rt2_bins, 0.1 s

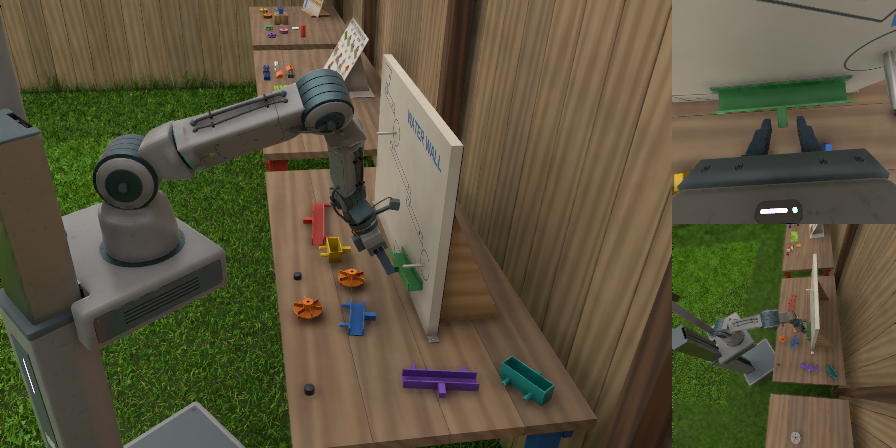R 589 -208 93, 29 -37 -88, -59 -79 14, 36. Base. Camera -401 -987 967, 61 60 -52, 71 -71 2

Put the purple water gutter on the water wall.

0 119 124 128 129 127 136 172 128 128 128
